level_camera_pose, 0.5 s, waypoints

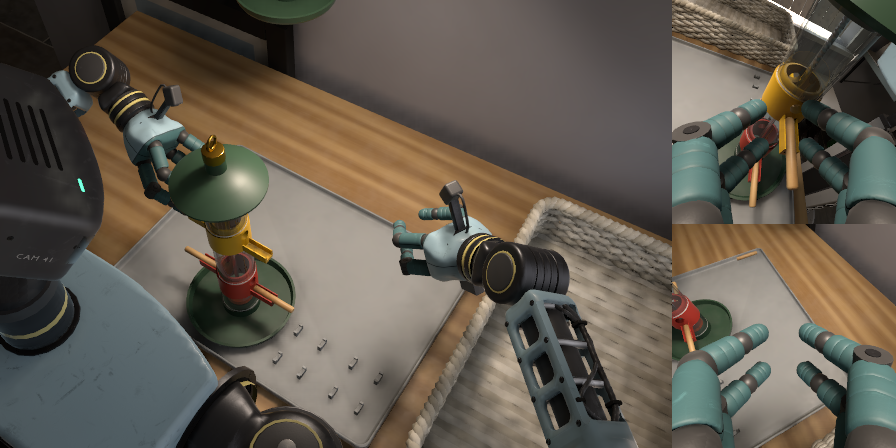R 120 752 531, -40 61 68, 87 1 50, 23, tips 18 -20 131, 19 20 131, -19 19 131, -19 -20 131. L -180 752 596, 65 38 -66, -51 -42 -75, 26, tips 19 21 131, 19 -21 131, -19 -21 131, -19 21 131. Base. Camera 970, 1 81 59, 100 -1 0
R530688383460561568587501550023t500500500i500500500m500500500r500500500 L455688399565538434449458425026t500500500i500500500m500500500r500500500 B500500500

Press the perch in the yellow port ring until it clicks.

R530688383460562567587501550023i500501500 L460691399568534435450458425026
